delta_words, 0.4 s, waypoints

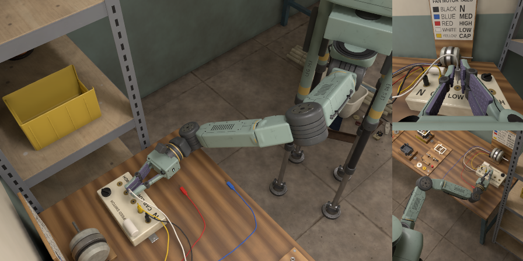R -219 948 577, -69 9 -72, -72 0 70, 11. Camera 1042, -3 77 64, 100 4 0

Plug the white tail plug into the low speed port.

R down 11 close 11
